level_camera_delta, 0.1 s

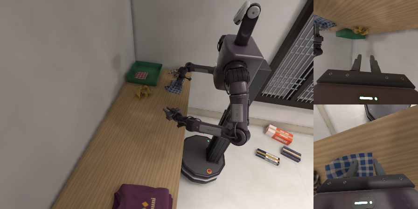R 270 1073 1336, 0 100 0, -41 0 -91, 45. L 93 911 870, -53 26 81, -84 0 -55, 25. Base. Camera 1145, 2 70 71, 100 -2 0

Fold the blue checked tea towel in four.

R500507500 L500500500 B500500500
